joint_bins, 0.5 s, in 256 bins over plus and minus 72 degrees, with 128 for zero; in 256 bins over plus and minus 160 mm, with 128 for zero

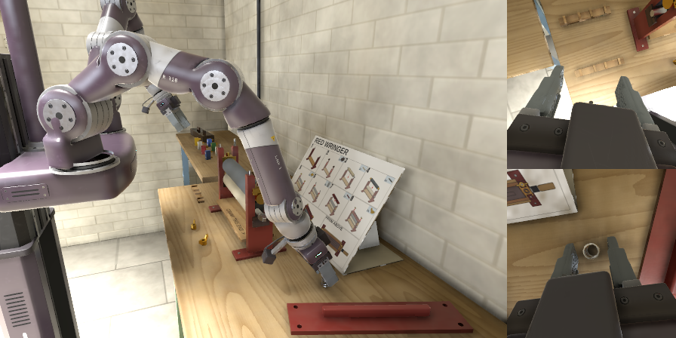R joints 23 53 40 67 -57 -16 34, 552 -342 34, 51 3 -86, 4 -100 -1, 42. L joints 59 27 -6 134 -119 -38 42, 329 399 276, 49 -23 -84, -43 -90 0, 72. Torso joints 795. Base. Camera 184 -898 499, 31 90 -30, 95 -32 -1

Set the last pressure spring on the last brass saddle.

128 122 127 134 126 129 130 44 128 128 128 128 128 128 128 194 128 128 128 128
